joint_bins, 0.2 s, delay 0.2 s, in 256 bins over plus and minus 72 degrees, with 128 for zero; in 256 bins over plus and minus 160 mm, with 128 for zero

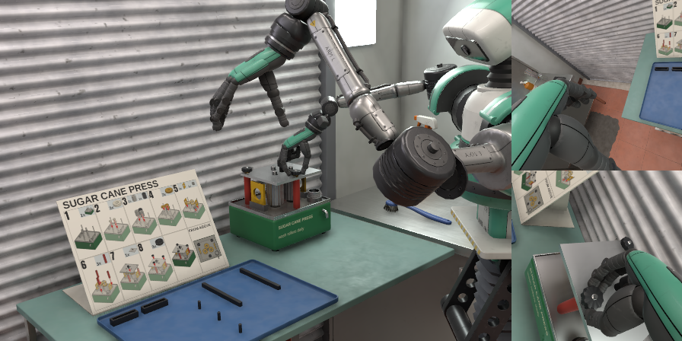R joints 50 96 -61 96 90 -42 4, 441 -532 227, 0 -1 -100, 100 -3 0, 25, tips 11 26 124, 25 67 125, 7 66 125, -10 40 60, -21 39 54. L joints 88 41 -44 95 62 -109 38, 504 207 526, 0 0 -100, -100 0 0, 96, tips 15 12 123, 21 -106 124, 4 -106 125, -13 -107 122, -28 -104 102. Torso joints 447. Base. Camera 403 1315 739, 8 -96 -26, -100 -8 -4

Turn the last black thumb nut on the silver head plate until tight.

128 128 128 128 128 128 128 84 128 127 128 128 129 128 128 130 128 128 128 128 128 128 128 128 128 128 128 128 128 128 255 128 128 128 128 128 128 128 128 128 128 128 128 128 128 128 128 128 128 128
